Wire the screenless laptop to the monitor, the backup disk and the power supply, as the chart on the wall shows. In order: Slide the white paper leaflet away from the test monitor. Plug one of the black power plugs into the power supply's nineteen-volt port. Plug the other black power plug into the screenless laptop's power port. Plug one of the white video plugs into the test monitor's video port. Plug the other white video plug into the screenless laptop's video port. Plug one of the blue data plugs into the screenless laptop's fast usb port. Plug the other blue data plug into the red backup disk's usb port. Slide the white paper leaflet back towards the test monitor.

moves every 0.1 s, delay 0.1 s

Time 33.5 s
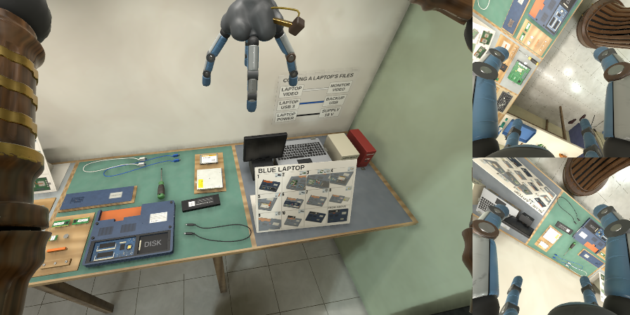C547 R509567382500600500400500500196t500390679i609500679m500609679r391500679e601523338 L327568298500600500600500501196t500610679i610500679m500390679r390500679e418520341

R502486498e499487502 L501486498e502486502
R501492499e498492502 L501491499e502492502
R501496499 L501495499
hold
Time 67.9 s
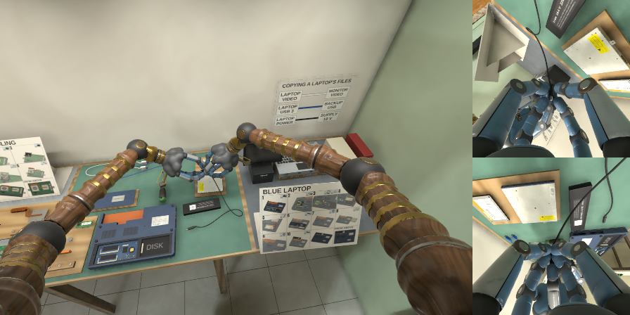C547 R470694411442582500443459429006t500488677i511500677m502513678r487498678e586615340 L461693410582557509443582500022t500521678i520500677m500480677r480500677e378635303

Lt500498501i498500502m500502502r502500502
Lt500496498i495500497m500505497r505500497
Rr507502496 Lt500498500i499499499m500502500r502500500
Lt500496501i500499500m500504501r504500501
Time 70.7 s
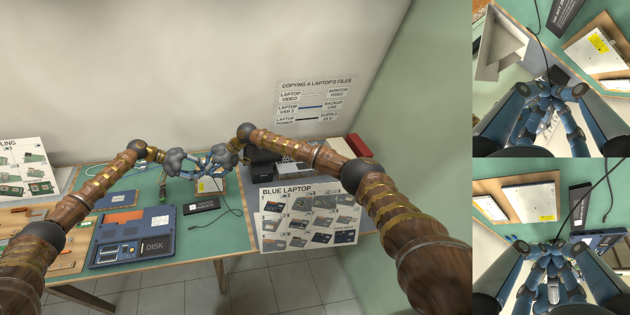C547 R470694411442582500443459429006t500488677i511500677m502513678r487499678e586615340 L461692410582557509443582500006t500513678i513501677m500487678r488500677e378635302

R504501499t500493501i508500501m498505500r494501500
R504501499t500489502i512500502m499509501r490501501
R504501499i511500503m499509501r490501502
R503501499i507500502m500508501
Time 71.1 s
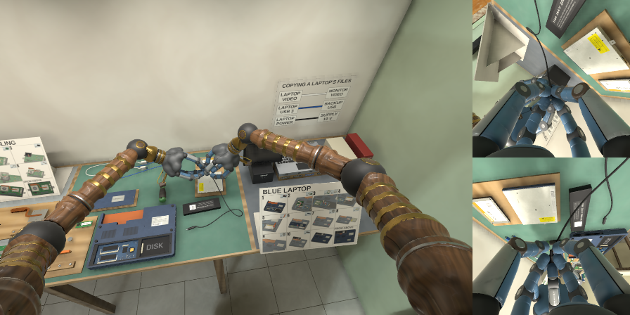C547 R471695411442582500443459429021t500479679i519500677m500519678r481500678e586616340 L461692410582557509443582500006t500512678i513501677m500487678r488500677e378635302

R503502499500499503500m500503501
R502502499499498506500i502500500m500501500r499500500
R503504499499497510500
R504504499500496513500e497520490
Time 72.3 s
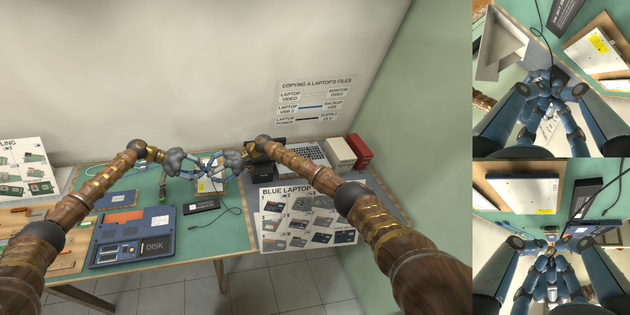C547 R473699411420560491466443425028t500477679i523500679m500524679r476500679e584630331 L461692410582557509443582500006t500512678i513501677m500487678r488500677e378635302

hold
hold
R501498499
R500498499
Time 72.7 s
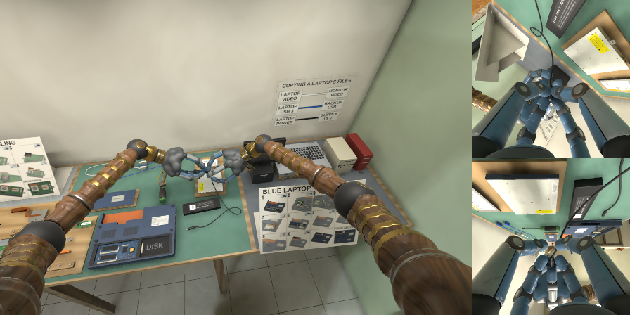C547 R473699411420560491466443425028t500477679i524500679m500524679r476500679e584630331 L461692410582557509443582500006t500512677i514501677m500487678r488500678e378635303

Lt500493496i492499496m500513493r510500494
Ri500501500 Li493499496m500512493
Lr509500494
hold
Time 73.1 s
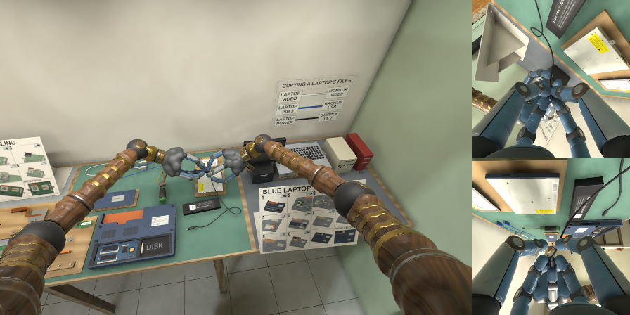C547 R473699411420560491466443425028t500477679i524500679m500524679r476500679e583630331 L461692410582557509443582500006t500512677i514501677m500487678r488500677e378635303

Lt501494496m499512493
hold
Lt501493495m500513492r510500494
Lt501492495i491499495r511499494
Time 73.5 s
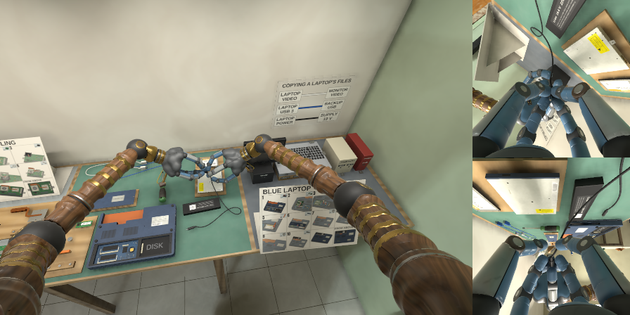C547 R473699411420560491466443425028t500477679i524500679m500524679r476500679e583630331 L461692410582557509443582500006t500512677i514501677m500487678r488500677e378635303

Lm500514492
hold
Lt501491496
hold
hold
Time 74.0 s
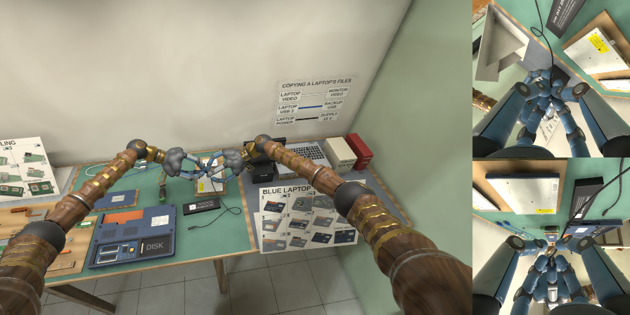C547 R473699411420560491466443425028t500477679i524500679m500524679r476500679e583630331 L461692410582557509443582500006t500512677i514501677m500487678r488500677e378635303

hold
hold
Lt501493495i493499496m499513492r510500494
Lt501493496m499512493
Lt501494496i494499497r509500495
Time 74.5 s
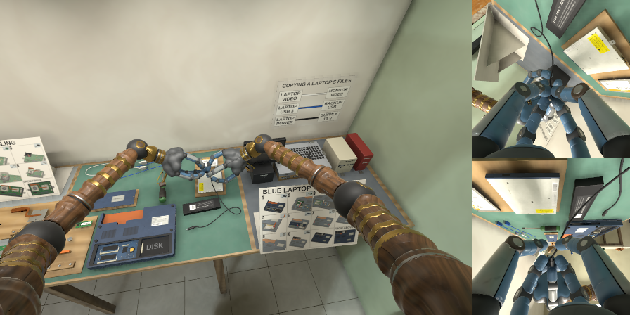C547 R473699411420560491466443425028t500477679i524500679m500524679r476500679e583630331 L461692410582557509443582500006t500512677i514501677m500487678r488500677e378635303

Lt501492496i492499496m500513492r510500494
Lt501492496r511500494
R501498498500499501500t500504500i495500500m500497500r504500500 Lt501492495i492499495m500514492
R501499499500499502500t500510500i490500500m500491500r510500500 Lt501492495m499513492
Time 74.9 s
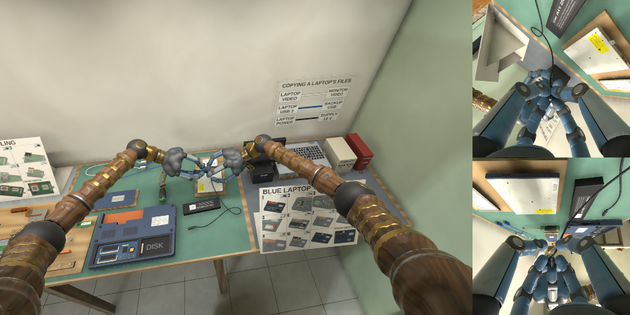C547 R473699411420560491466443425028t500477679i524500679m500524679r476500679e583630331 L461692410582557509443582500006t500512678i514501677m500487678r488500677e378635303

R501499499500499503500t500502499i496500498m500498499r503500499 Lt501493495r510500494
R500498499t500505497i491500495m500492496r508500496
R499497499t500504500i494500499m500497500r504500500 Lt501492495m500514491r511500493
R499496499t500503501i495500500r500500501
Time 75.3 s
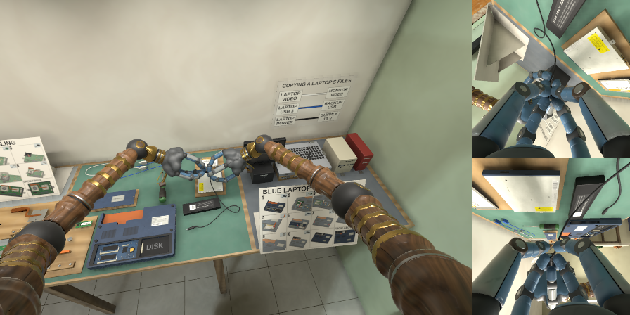C547 R472699411419557490469442425015t500483677i519500678m500518677r483500677e582631331 L461692410582557509443582500006t500512677i514501676m500487677r488500677e378635302

R499497498t500503501i495500500m500498502r497501501
R499497498t500500499i496500498m499498500r500501500 Lt501490495i490499495m499515491r513499493
R499497498t500503499i491501496m499496498r506501498 Lt501489494i487499493m499517490r515499492
Rt500506497i487501493m499492495r512501495 Lt501487493i485499492m499520488r517500490
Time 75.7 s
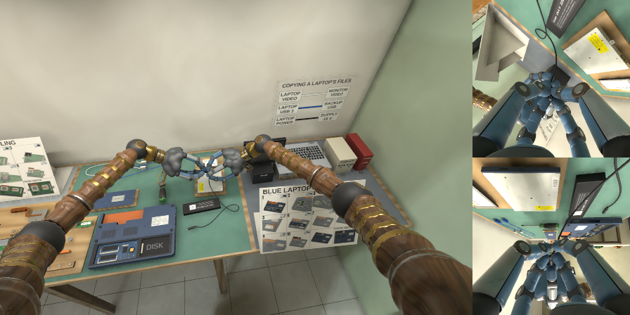C547 R471698411419557490468442425009t500487678i518499681m501515679r483499679e582631331 L461692410582557509443582500006t500512677i514501677m500487677r488500677e378635302

Rt500507497i486501492m499491494r512501494 Lt501487492i485499491r517500489
Rm499492495 Lt501488492m500520487
Ri487501493 Lt501491494i490499494m500516490r513500492
Rt500501499i489502494m498495497r508502496 Lt501492495i492499495m500514492r510500494
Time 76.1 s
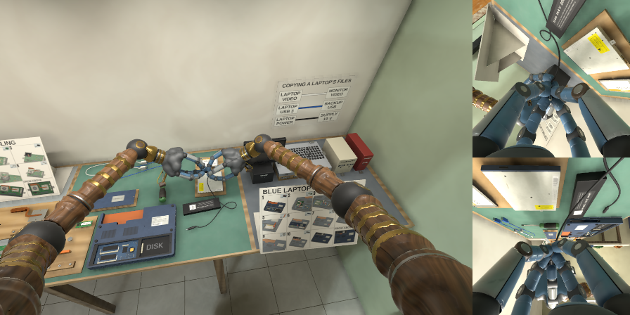C547 R471698411419557490469442425002t500491676i516499679m502513677r486498678e582631331 L461692410582557509443582500005t500512677i513501677m500487677r489500677e378635302

Rt500501499 Lt501492495
Rm498494497 Lt501491495
Rt500502499r509502496 Lt501491495
Ri488501494 Lt501494497i494500497m500509495r507500496
Lt500499499i499500499m500502499r502500499
Rr510502495 Lt500501500i501500500m500499500r499500500
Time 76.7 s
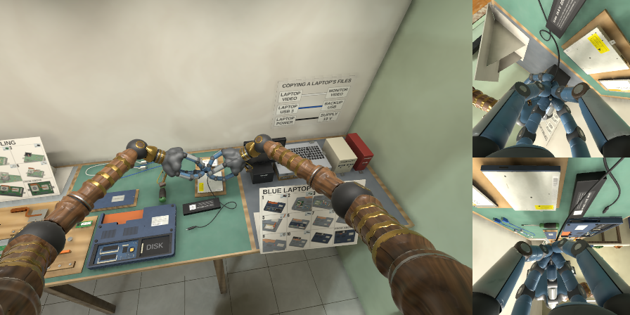C547 R471698411419557490469442425003t500491676i515499679m502513677r486498678e582631331 L461692410582557509443582500006t500512677i514501677m500487677r488500677e378635302

Lt500501500i501500500m500499500r499500500
Rm498493497 Lt500502500i502500500m500498500r498500500
Lt500502500i502500500m500497500r497500500
Rt500503499 Lt500508500i508500500m500492500r492500500
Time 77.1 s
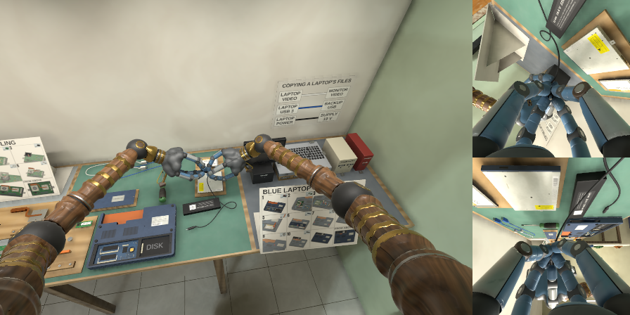C547 R471698411419557490469442425003t500491676i515499679m501513677r485498678e582631331 L461692410582557509443582500010t500515678i516501677m500485678r486500677e378635302

Lt500508501i509499501m500492501r491500501
Rm499494497 Lt500507501m500493501
Rt500500499i492501496m499497498r507502497 Li503499502r495500502
Rt500499500i494501497m499499499r505502498 Li500500501
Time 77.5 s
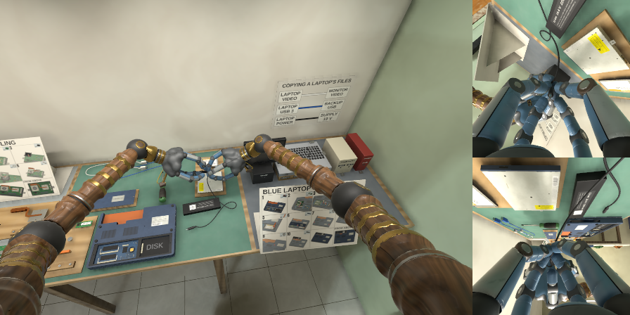C547 R471698411419557490469442425002t500491677i514499679m501513677r485498679e582631331 L461692410582557509443582500026t500523679i524500678m500477678r478500678e378635302

Lt500501500
Rm499497499r506502497
Rt500501499i493501496m499496498r508502496
Rt500502500i491501496m499495498r509502496
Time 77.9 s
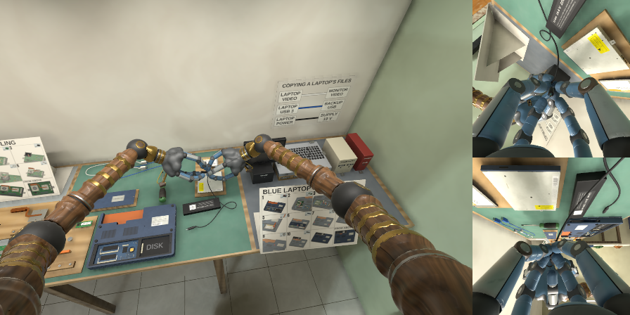C547 R471698411419557490469442425005t500490677i514499679m501514677r485498679e582631331 L461692410582557509443582500029t500524679i525500679m500476679r476500679e378635303

Rt500503499i490501495m499494497r510502495
Rt500503498i489501494m499493496r511502494
Rt500504498m499492496
hold
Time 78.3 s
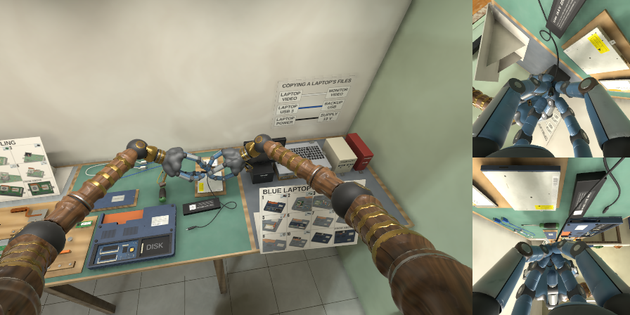C547 R471698411419557490469442425002t500491677i514499679m501513677r485498679e582631331 L461692410582557509443582500029t500525679i524500679m500476679r476500679e378635303

hold
L495499494504496497500
L490498490507492493500
Rt500502499m499494497 L492500491508490492500
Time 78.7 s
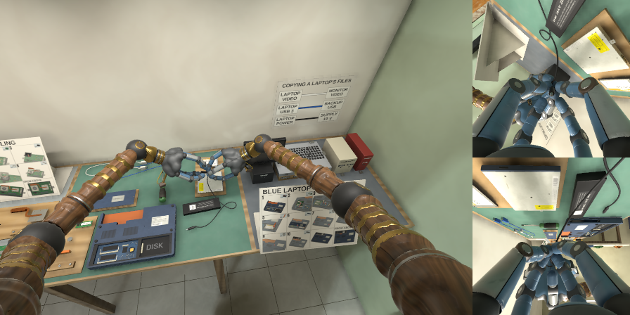C547 R471698411419557490469442425001t500492677i513500679m501513677r485497679e582631331 L460692409582555512444583500029t500525679i524500679m500476679r476500679e377637299

Rr510503495 L499502494507492493500
Rt500501499i491500495 L505504498
L508504501501498499500
Rr509503495 L507503501
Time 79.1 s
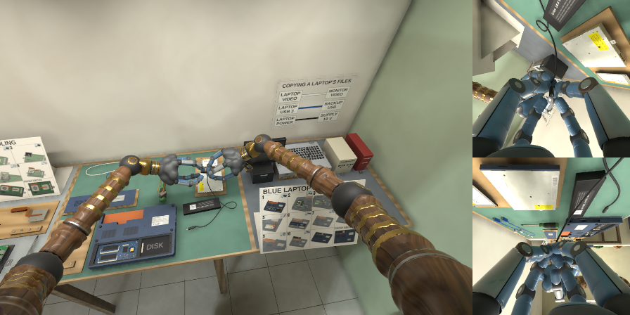C547 R471698411419557490469442425001t500492677i513500679m501513677r485497679e582631332 L459693408585546526452588503029t500525679i524500679m500476679r476500679e379647288

Ri492500496m499495498r509503496
Rt500500501i494501497m499498499r506503497
Ri495501497 L500498498
hold
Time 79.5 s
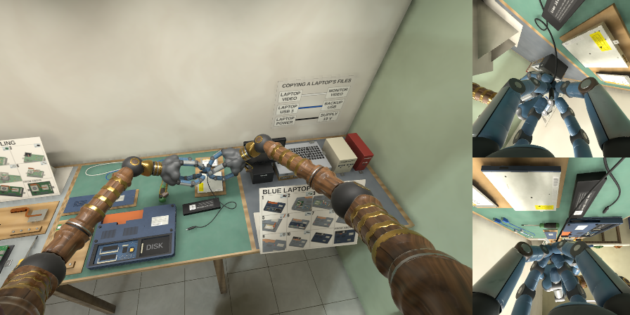C547 R471698411419557490469442425002t500491677i514499679m501513677r485497679e582631331 L460694408585546527452588502029t500525679i524500679m500476679r476500679e380647287

Ri494500497
hold
Lt500495500i495500500m500505500r506500500
Ri495500498m499498500 Lt500489500i489500500m500510500r510500500
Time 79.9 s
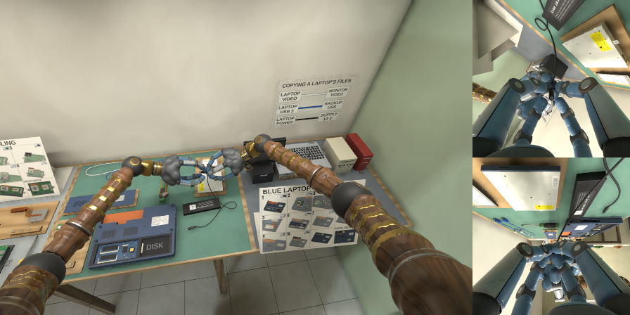C547 R471698411419557490469442425003t500491678i514500679m501514678r485498679e582631332 L460694408585546527452588502029t500525679i524500679m500476679r476500679e380647287

Rt500499500r505502498 Lt500496498i495500497m500505497r506500497
Ri496500498m499499500 Lt500499500i498500500m500501500r502500500
Rt500496501i498500499m499499501r504503499 Lt500497500i497500500m500504500r503500500
Lt500495498i494500498m500506498r506500497
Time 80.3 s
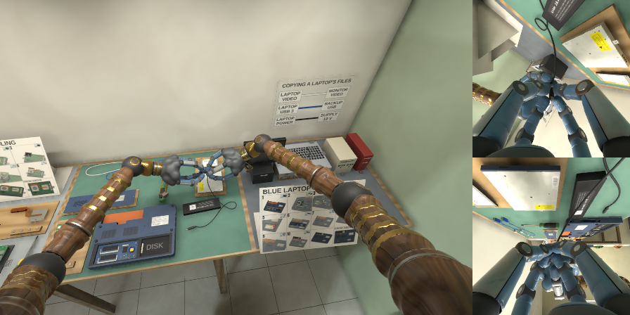C547 R471698411419557490469442425004t500490678i514500680m500514678r484498680e582631332 L460694408585546527452588502017t500519678i518500678m500482678r483500678e380647287

Rr505503498 Lt500499500i499500500m500501500r502500500
Ri497500498m499498499r506503497 Lt500501500i499500500m499500500r501500500
Ri496500498 Lt500495498i492500497m500507497r508500497
Rm499497499r507503497 Lt500488494i483500490m500516491r517500490
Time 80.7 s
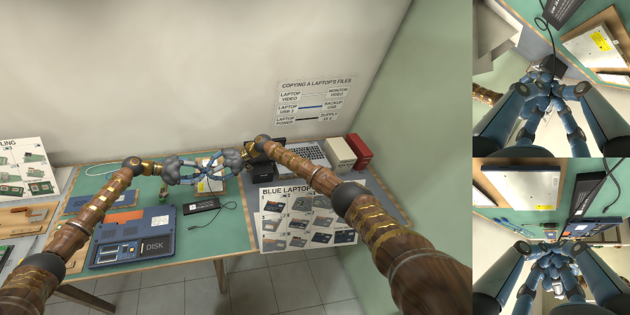C547 R471698411419557490469442425008t500487679i515500680m500514680r484499680e582631332 L460694408585546527452588502012t500516678i515500678m500485678r485500678e380647287

Rr507503496 Lt500486492i480500487m500519488r520500487
Ri495500498r508503496
Rm499496498
Ri495500497r508503495 Lm500516490
